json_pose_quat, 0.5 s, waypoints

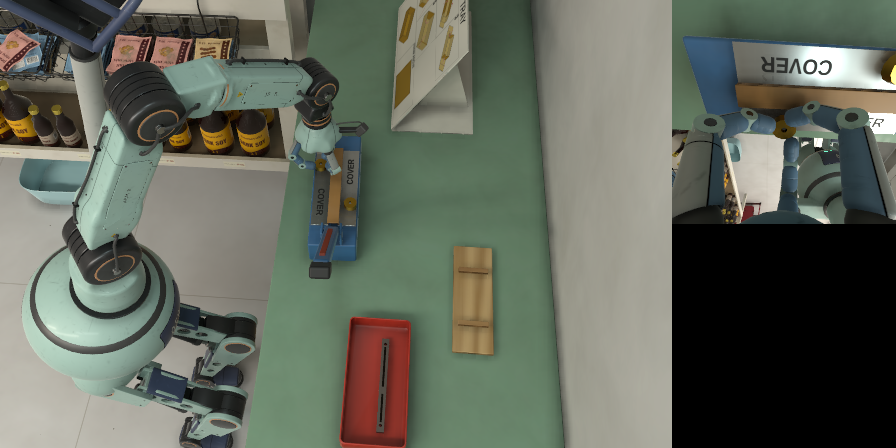R 361 266 80, 0 -1 -100, -44 -90 0, 23, tips 0 -19 131, 19 -2 132, -11 16 131. Base. Camera 512 -677 1334, -7 53 -84, 100 8 -4
{"arm": {"position": [0.361, 0.266, 0.080], "rotation": [0.003, 0.975, -0.224, 0.002], "gripper": 0.023, "thumb": [0.000, -0.019, 0.131], "index": [0.019, -0.002, 0.132], "middle": [-0.011, 0.016, 0.131]}, "base": [0.000, 0.000, 0.000]}

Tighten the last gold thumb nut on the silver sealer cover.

{"arm": {"position": [0.347, 0.258, 0.115], "rotation": [0.003, 0.975, -0.223, 0.002], "gripper": 0.045, "thumb": [0.000, -0.030, 0.132], "index": [0.027, 0.014, 0.132], "middle": [-0.025, 0.017, 0.133]}}
